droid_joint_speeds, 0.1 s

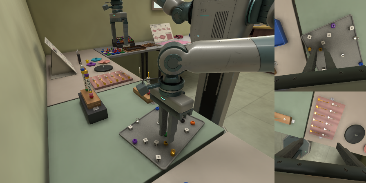R joints -19 125 14 121 116 -67 36, 459 -422 254, 0 0 -100, 0 -100 0, 128. L joints 79 31 -86 81 -99 86 -138, 692 193 46, 0 0 -100, -14 -99 0, 26. Torso joints 689. Base. Camera 970 408 400, -53 -70 -47, -78 62 -4

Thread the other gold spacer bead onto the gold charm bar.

[0.00, 0.00, 0.00, 0.00, 0.00, 0.00, 0.00, 0.00, -0.07, -0.01, -0.03, -0.02, -0.05, -0.08, -0.01, 0.80, 0.000, 0.000, 0.000, 0.00]
